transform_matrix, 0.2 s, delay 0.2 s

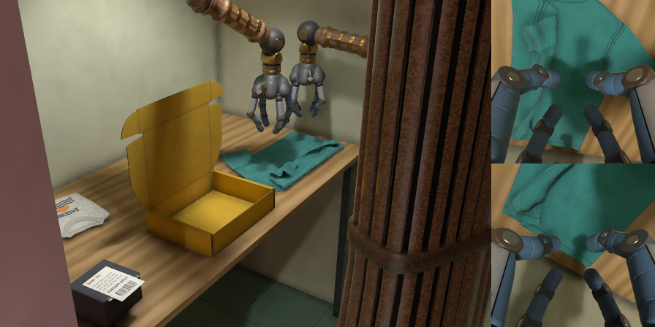R 707 -198 136, -1 0 -100, 96 28 -1, 50, tips 0 -35 179, 35 0 179, 0 35 179, -35 0 179. L 593 16 156, 0 0 -100, 8 100 0, 50, tips 0 35 180, 35 0 179, 0 -34 179, -35 0 179. Base. Camera -875 864 829, 80 -41 -43, -46 -89 -1
right matrix: -0.285 0.959 -0.007 0.707 0.959 0.285 0.002 -0.198 0.004 -0.006 -1.000 0.136; gripper: 0.050; thumb: 0.000 -0.035 0.179; index: 0.035 0.000 0.179; middle: 0.000 0.035 0.179; ring: -0.035 0.000 0.179
left matrix: -0.997 0.081 0.002 0.593 0.081 0.997 0.000 0.016 -0.002 0.001 -1.000 0.156; gripper: 0.050; thumb: 0.000 0.035 0.180; index: 0.035 0.000 0.179; middle: 0.000 -0.034 0.179; ring: -0.035 0.000 0.179
base: 0.000 0.000 0.000

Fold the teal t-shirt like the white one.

right matrix: -0.072 0.997 -0.002 0.714 0.997 0.072 0.002 -0.198 0.002 -0.002 -1.000 0.133; gripper: 0.051; ring: -0.034 0.000 0.179
left matrix: -0.927 0.376 -0.001 0.597 0.376 0.927 0.000 0.021 0.001 0.000 -1.000 0.154; thumb: 0.000 0.035 0.179
